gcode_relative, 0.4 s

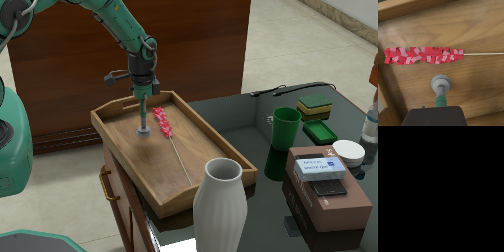R 458 272 8, 0 0 -100, -1 -100 0, 0. Camera 172 -807 775, 31 77 -55, 94 -35 3

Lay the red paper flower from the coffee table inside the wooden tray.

G91 G1 X41.3 Y17.7 Z0.4 A0.1 B0.0 C-7.2 S0.0
